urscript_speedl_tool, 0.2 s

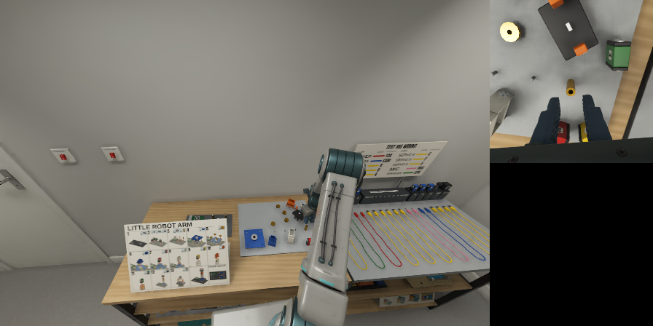R 348 767 551, 0 100 0, 95 0 30, 25. Base. Camera 858, 0 57 82, 100 0 0

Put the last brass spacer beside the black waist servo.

speedl(in_tool([0.001, -0.005, 0.096, 0.00, 0.00, 0.00]), a=5)
rq_move(196)
set_base([0.000, 0.000, 0.00])
